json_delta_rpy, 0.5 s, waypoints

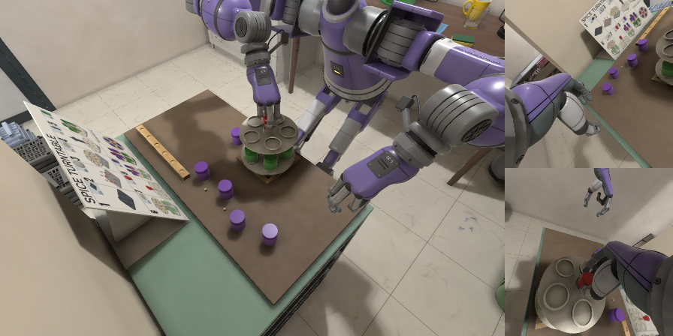R 454 60 186, -1 0 -100, 50 87 0, 26, tips 15 25 124, 25 66 126, 6 67 125, -10 42 57. L 526 360 203, 0 0 -100, -92 39 -1, 50, tips 15 -14 125, 24 -79 126, 7 -80 126, -10 -41 66. Base. Camera 845 431 652, -41 -47 -79, -73 68 -3

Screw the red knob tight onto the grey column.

{"right": {"position": {"x": 0.4, "y": 0.1, "z": -0.2}, "rotation": {"roll": -0.1, "pitch": -0.7, "yaw": -53.5}, "grip": 0.12, "thumb": {"thumb_x": 3.6, "thumb_y": 21.0, "thumb_z": -6.0}, "index": {"index_x": -2.2, "index_y": -12.4, "index_z": -3.4}, "middle": {"middle_x": 0.3, "middle_y": -8.8, "middle_z": -3.1}, "ring": {"ring_x": 0.0, "ring_y": 0.9, "ring_z": -0.9}}, "left": {"position": {"x": 0.0, "y": -0.1, "z": 0.2}, "thumb": {"thumb_x": 0.1, "thumb_y": 0.3, "thumb_z": 0.0}, "index": {"index_x": 0.0, "index_y": -0.2, "index_z": 0.0}, "middle": {"middle_x": 0.0, "middle_y": -0.1, "middle_z": 0.0}, "ring": {"ring_x": 0.0, "ring_y": 0.0, "ring_z": 0.1}}, "base": {"forward": -0.2, "left": 0.2, "turn_left": 0.0}}
